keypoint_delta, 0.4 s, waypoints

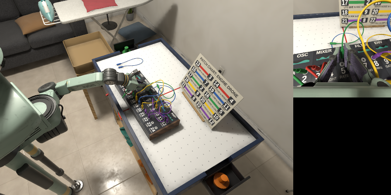R 7 810 737, 78 57 26, 32 -1 -95, 10. Base. Camera 1660, 0 78 63, 100 0 0

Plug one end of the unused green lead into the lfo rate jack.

R490506497502501496499501504 B500500500
